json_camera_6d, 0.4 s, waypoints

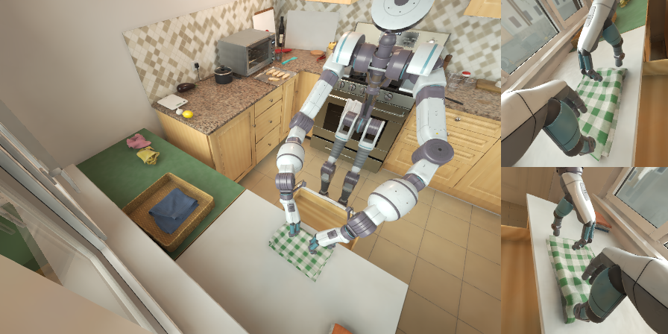R 212 303 1164, 4 70 71, 12 70 -70, 57, tips 21 19 153, 30 96 154, 6 97 154. L 343 386 1081, 3 71 71, 99 -10 6, 58, tips 21 -19 153, 30 -97 155, 6 -97 154. Base. Camera 1859, -4 -70 -71
{"right": {"position": [0.212, 0.303, 1.164], "rotation": [0.992, -0.114, 0.062, 0.125, 0.704, -0.699], "gripper": 0.057, "thumb": [0.021, 0.019, 0.153], "index": [0.030, 0.096, 0.154], "middle": [0.006, 0.097, 0.154]}, "left": {"position": [0.343, 0.386, 1.081], "rotation": [-0.117, -0.701, 0.704, 0.993, -0.104, 0.061], "gripper": 0.058, "thumb": [0.021, -0.019, 0.153], "index": [0.030, -0.097, 0.155], "middle": [0.006, -0.097, 0.154]}, "base": [0.000, 0.000, 0.000]}

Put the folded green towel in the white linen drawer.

{"right": {"position": [0.212, 0.322, 1.185], "rotation": [0.992, -0.114, 0.062, 0.125, 0.704, -0.699], "gripper": 0.057, "thumb": [0.022, 0.020, 0.153], "index": [0.030, 0.097, 0.154], "middle": [0.006, 0.097, 0.154]}, "left": {"position": [0.340, 0.402, 1.097], "rotation": [-0.117, -0.700, 0.704, 0.993, -0.104, 0.061], "gripper": 0.058, "thumb": [0.021, -0.019, 0.153], "index": [0.030, -0.096, 0.154], "middle": [0.006, -0.097, 0.154]}, "base": [0.000, 0.000, 0.000]}
